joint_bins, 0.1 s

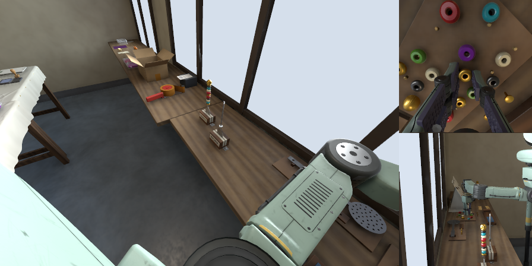R joints 18 96 90 96 84 89 149, 445 -486 809, 0 0 -100, -99 -13 0, 20. Torso joints 603. Base. Camera 228 41 1338, 64 36 -68, 49 -87 0

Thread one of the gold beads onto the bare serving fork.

128 129 127 128 126 129 128 30 128 128 128 128
